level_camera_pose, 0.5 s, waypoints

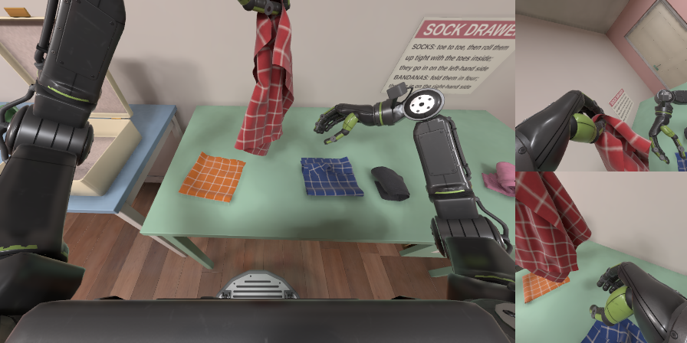R 200 345 412, -61 78 -16, -36 -9 93, 37, tips 15 21 124, 21 73 125, 4 73 125, -13 73 122, -28 75 109. L 32 62 403, 64 70 31, -64 71 -30, 0, tips 16 -49 120, 19 -61 126, 3 -55 124, -13 -52 122, -28 -54 109. Base. Head 0 52. Camera 719, 0 79 61, 100 0 0
R550586353439578484464491593037t500500500i500500500m500500500r500500500l500500500 L508516351564570531436571470000t500500500i500500500m500500500r500500500l500500500 B500500500 E500500

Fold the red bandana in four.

R551585350430567475465498594040t500498500i500501500m500501500r500501500l500502500 L507516349569571516431571484000t503481490i500521492m501506497
